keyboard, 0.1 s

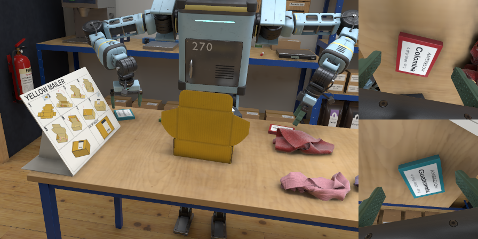R -229 489 1366, -8 94 32, -96 1 -28, 110. L 532 492 1269, -32 94 13, -36 0 -93, 110. Base. Camera 571, 1 38 93, 100 -3 0

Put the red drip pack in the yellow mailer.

-
